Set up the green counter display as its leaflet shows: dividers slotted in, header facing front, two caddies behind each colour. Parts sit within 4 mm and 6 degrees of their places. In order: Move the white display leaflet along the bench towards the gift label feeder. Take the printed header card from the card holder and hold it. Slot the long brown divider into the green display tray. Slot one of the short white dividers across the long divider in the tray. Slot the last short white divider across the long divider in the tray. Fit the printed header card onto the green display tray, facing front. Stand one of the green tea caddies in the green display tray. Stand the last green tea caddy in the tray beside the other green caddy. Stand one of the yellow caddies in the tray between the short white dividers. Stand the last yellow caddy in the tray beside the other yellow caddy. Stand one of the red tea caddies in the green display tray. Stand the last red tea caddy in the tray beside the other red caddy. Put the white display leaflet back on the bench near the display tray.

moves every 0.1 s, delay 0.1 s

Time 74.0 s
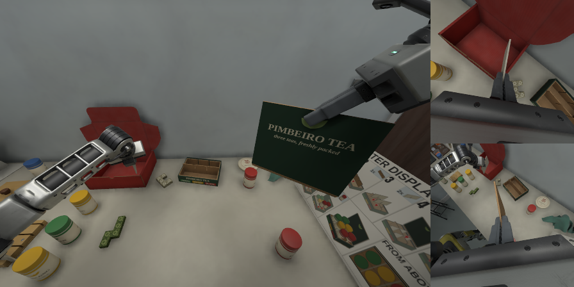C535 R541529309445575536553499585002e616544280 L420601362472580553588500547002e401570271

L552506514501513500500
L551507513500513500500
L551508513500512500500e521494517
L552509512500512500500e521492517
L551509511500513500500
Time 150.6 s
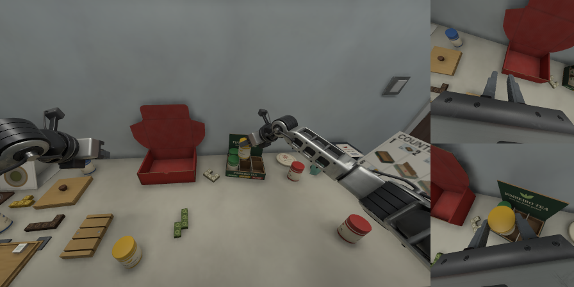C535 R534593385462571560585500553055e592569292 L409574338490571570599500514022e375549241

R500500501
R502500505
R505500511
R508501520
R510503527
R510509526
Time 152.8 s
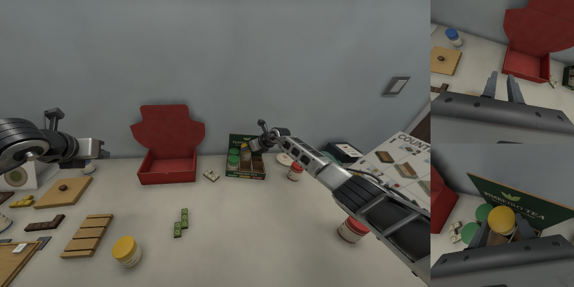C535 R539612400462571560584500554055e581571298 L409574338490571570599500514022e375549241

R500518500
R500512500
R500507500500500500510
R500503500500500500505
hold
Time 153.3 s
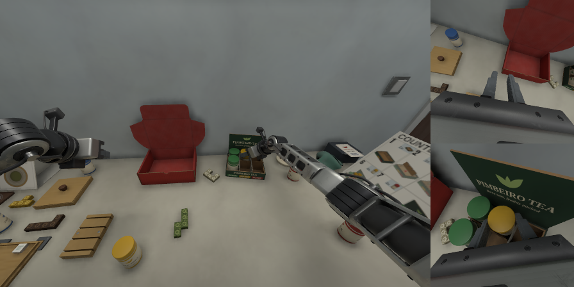C535 R539620400462571560584500554057e578573297 L409574338490571570599500514022e375549241

hold
hold
hold
R500495500
R500489500
R498483498500497500500
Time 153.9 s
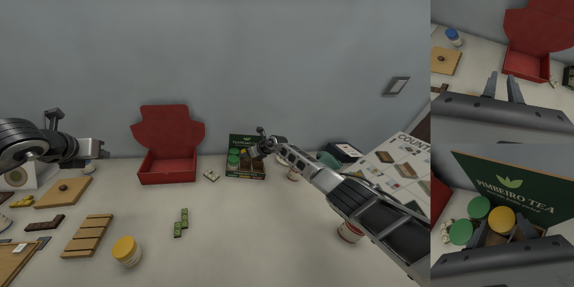C535 R539618400462571560584500554060e579572297 L409574338490571570599500514022e375549241

R495479495501494500500
R488481488501490501500e507502496
R479486479501486501518
R472491471501484501500
R466494465501484502500
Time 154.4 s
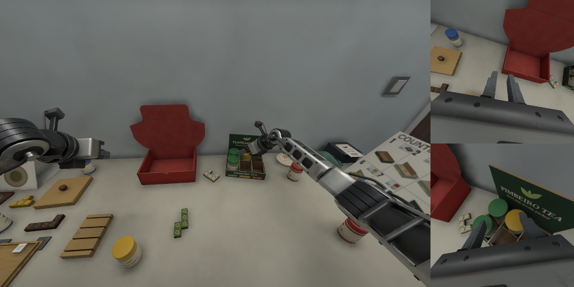C535 R533610392451569553574500568078e582573296 L409574338490571570599500514022e375549241

R462497461501485502500
R462499459501487501500
R462499459501489501500
R462500460500489501500
R462501460500489501500
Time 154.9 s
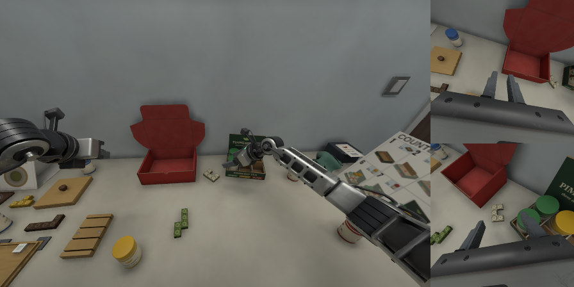C535 R512608370438567541554499584078e587578289 L409574338490571570599500514022e375549241

R462501460500490502500
R463501459500491502500
R463500459500491501500
R462501460500491501500
R462502460500491501500
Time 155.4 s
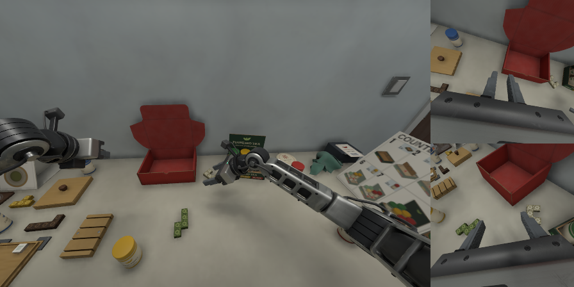C535 R492609348430566529538500592078e585583286 L409574338490571570599500514022e375549241

R463502459500491501500
R463501460501491501500
R463501460501491501500
R463501459500491501500
R463501459500491501500
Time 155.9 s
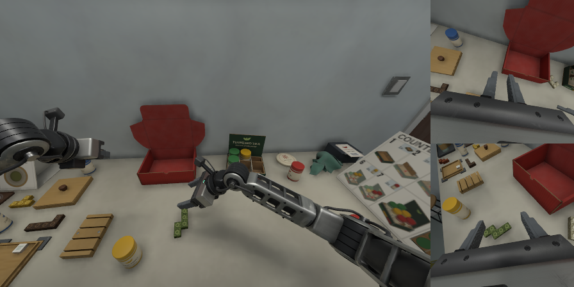C535 R469610322425564516520500598078e575589285 L409574338490571569599500514022e375549241

R463501460500491501500
R463501460500491501500
R464501459500490501500
R465500461500490501500
R468500464500491501500
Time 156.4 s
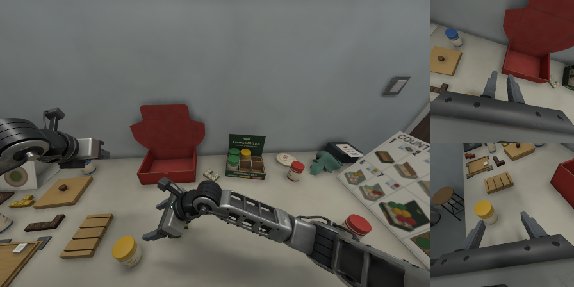C535 R451610302422563503504500600078e563593284 L409574338490571569599500514022e375549241

R476499473500493501500
R485500483499495501500
R493500492
hold
hold
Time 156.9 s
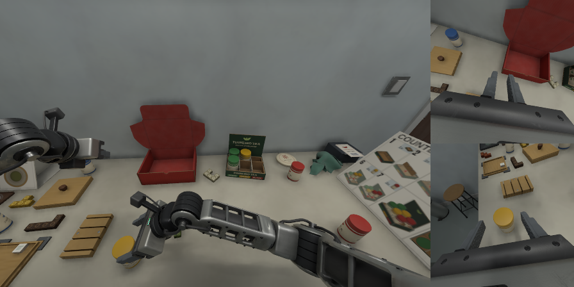C535 R441610291421562495494500600078e554594283 L409574338490571570599500514022e375549241

hold
R498503500
R495507500
R492513500
R490518500
R490519500
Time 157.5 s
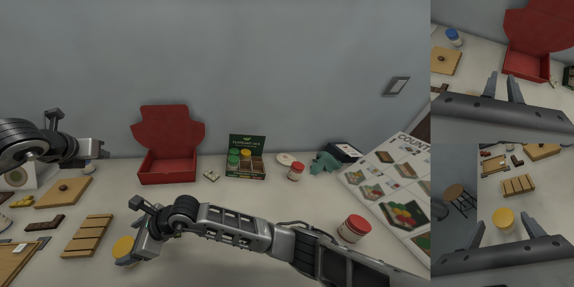C535 R438615291421562495494500600078e551595281 L409574338490571570599500514022e375549241

R491517499
R494512500
R497507500
R499504500
hold
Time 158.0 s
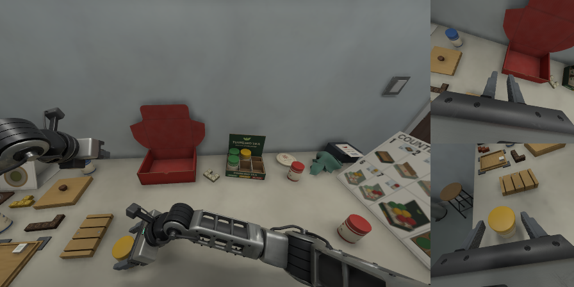C535 R435621291421562495494500600078e549596280 L409574338490571570599500514022e375549241

hold
R500499500500500500473
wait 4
R500500500500500500495
hold
hold
R500494500
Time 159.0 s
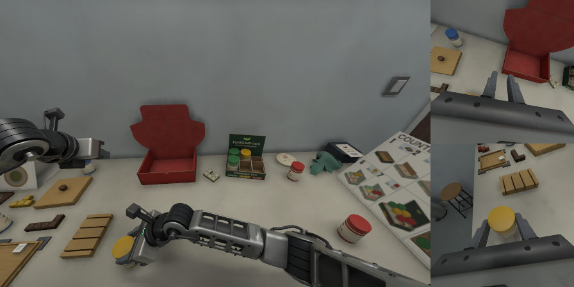C535 R435621291421562495494500600055e549596280 L409574338490571570599500514022e375549241

R500486500
R500475501
R501468502500502500500
R505469505500506500500
R510474509500510500500
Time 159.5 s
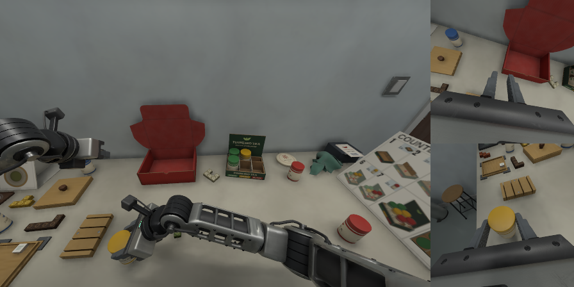C535 R436610292421562497497500600055e548594282 L409574338490571570599500514022e375549241

R519481517500514500500
R527487523500516500500e516506493
R534490529500516501500
R539492533500515501500
R542494535500514500500
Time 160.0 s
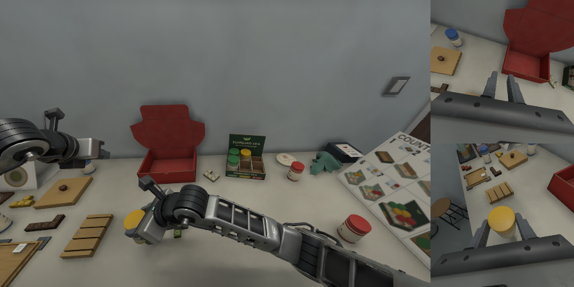C535 R447601302423561517521500598055e555596281 L409574338490571570599500514022e375549241

R542494535500513500500
R542495534500512500500
R543496533500511500500
R543497534500511500500
R542497534500511500500
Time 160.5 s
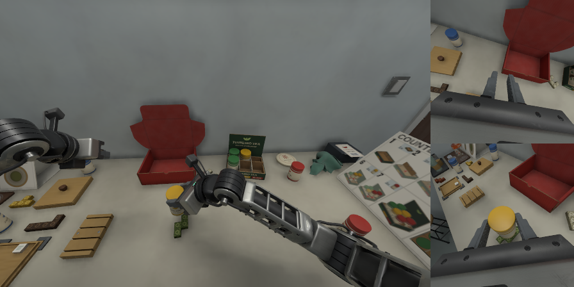C535 R473598323430561536546501589055e575593280 L409574338490571570599500514022e375549241

R542496534500510500500
R543496534500510499500
R543497534501510499500
R543497534501510500500
R543497534500511500500
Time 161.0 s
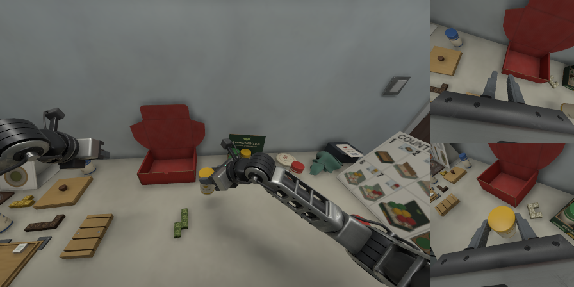C535 R497596342438562549563500578055e588588278 L409574338490571570599500514022e375549241

R543496533500511500500
R543496533500511500500
R544496533500511500500
R542496533500511500500
R538496530500510500500
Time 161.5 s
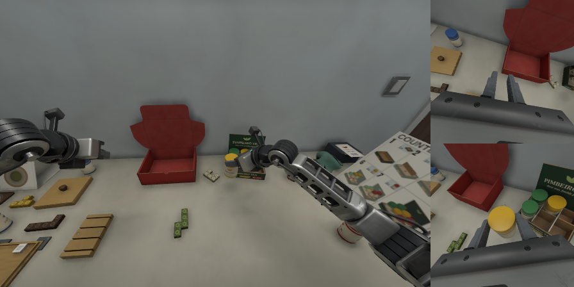C535 R518595359449562560576501565055e595584278 L409574338490571570599500514022e375549241

R529497522501508500500
R518498513501505500500
R509499506500503500500
R502499502
hold
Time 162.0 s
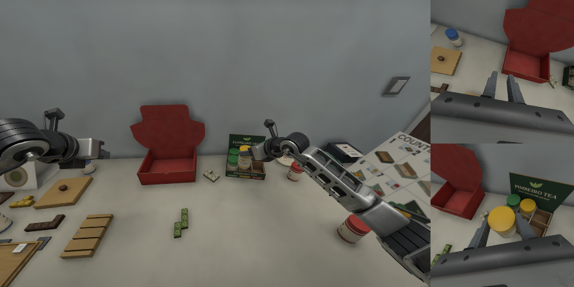C535 R532593370457561566584501554055e597581279 L409574338490571570599500514022e375549241

hold
R502500505
R505500512
R508501521
R511504526
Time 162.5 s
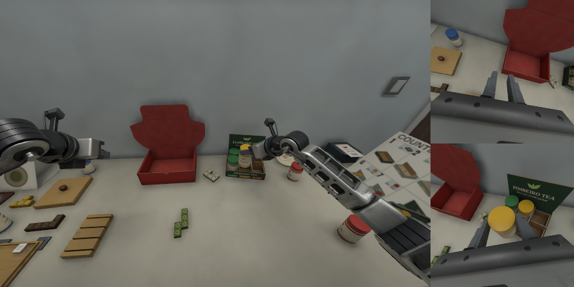C535 R533593373457561566584501555055e596581280 L409574338490571570599500514022e375549241

R511509525
R508516520
R505521511
R502523504
R501521501
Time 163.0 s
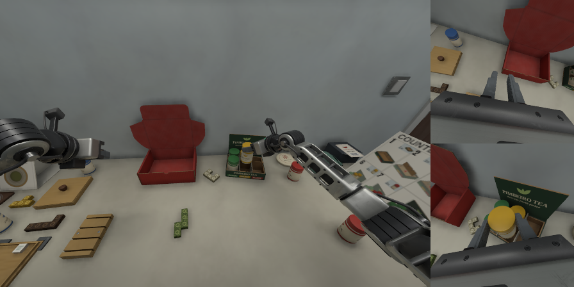C535 R538601384457561566584501555055e592581284 L409574338490571569599500514022e375549241

R500516500
R500510500
R500505500
hold
hold
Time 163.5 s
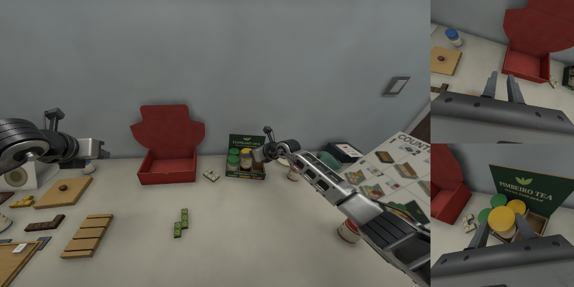C535 R538608384457562566584501555055e591582283 L409574338490571570599500514022e375549241

hold
R500503500
R500508500
R500515499
R500520499
R500521500
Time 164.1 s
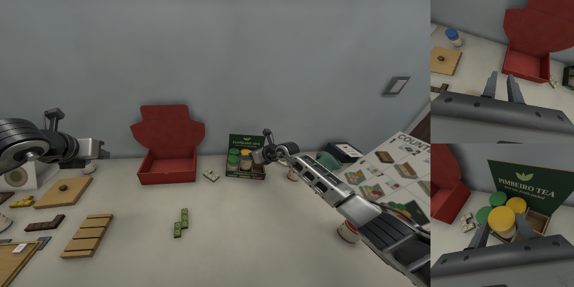C535 R538613384457561566584501555055e590584282 L409574338490571570599500514022e375549241

R501519500
R500513500
R499507500500500500510
R500503500500500500505
hold
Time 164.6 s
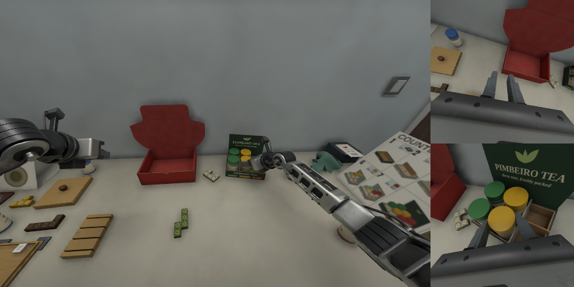C535 R537620385457561566584501555063e589585281 L409574338490571570599500514022e375549241

hold
hold
hold
R500495500
R501489500
R504481500500503500500
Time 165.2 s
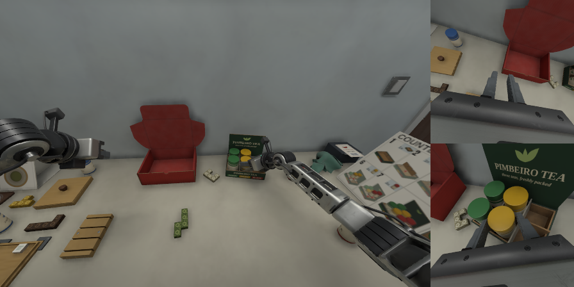C535 R538620384457561566584501555060e589585281 L409574338490571570599500514022e375549241

R508476498499506499500
R520476495498509499500
R533479493497512499518
R544486489497513498500
R550491487497513498500
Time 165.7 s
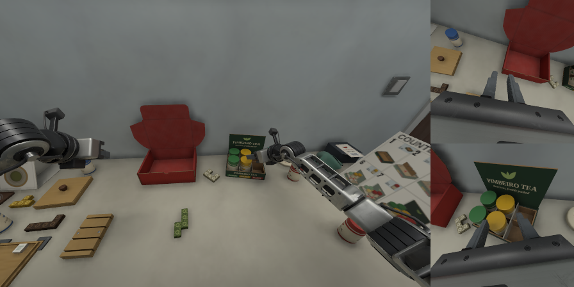C535 R547608383467564569590501543071e595582279 L409574338490571570599500514022e375549241

R552496487497512499500
R552499487498511500500
R552503486498510499500
R552505486497510499500
R550508487497510500500
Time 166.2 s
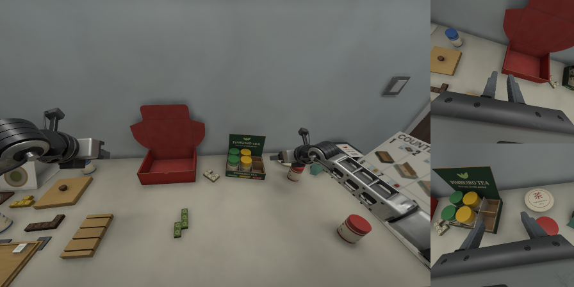C535 R578606375486568572598500520078e611576266 L409574338490571570599500514022e375549241

R546510488498509499500
R534509491498507499500
R521506494499505500500
R510503497499503500500
hold
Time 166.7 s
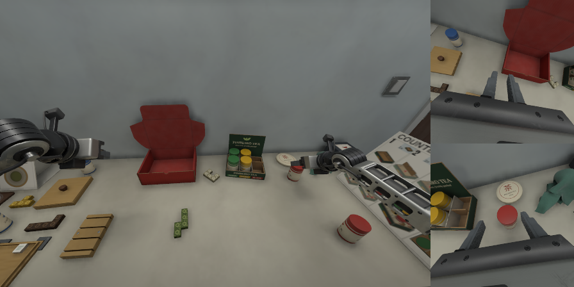C535 R596610370495570571600500507078e616573261 L409574338490571570599500514022e375549241

hold
hold
R500503503
R501507505
R501513508
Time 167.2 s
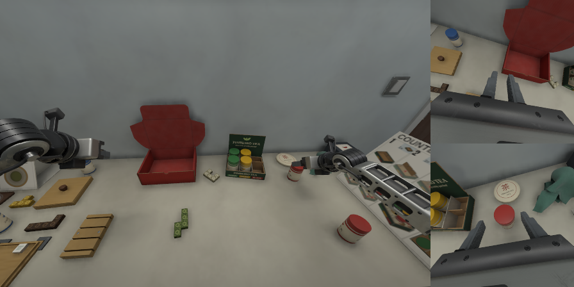C535 R597611371496571570600500506078e615573261 L409574338490571570599500514022e375549241

R501518511
R501519511
R501517509
R501512506
R500508503
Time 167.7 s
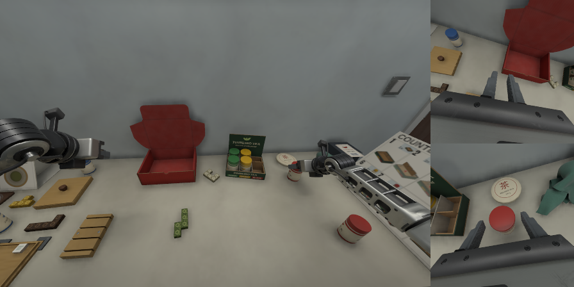C535 R598620376496571570600500506078e610577265 L409574338490571570599500514022e375549241

hold
hold
R500500500500500500473
hold
hold
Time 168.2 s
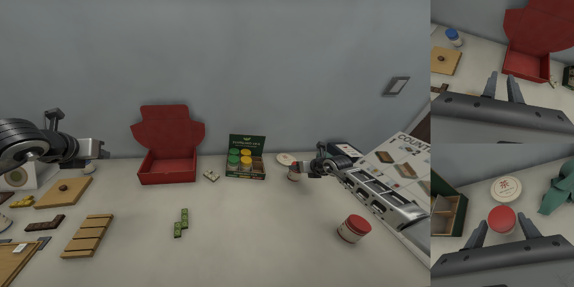C535 R598622376496571570600500506055e609578266 L409574338490571570599500514022e375549241

hold
hold
R500500500500500500495
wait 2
R500494500
R500487500
R500476500
R498468500500498500500
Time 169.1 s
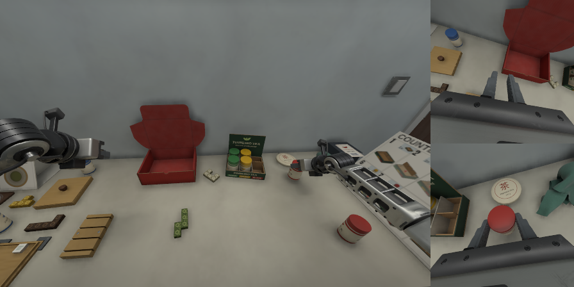C535 R598616376496571570600500506055e611576266 L409574338490571569599500514022e375549241

R493465501500495500500
R485466503500492500500
R474469505500488500500
R463474506500486500500
R456480507500486500500
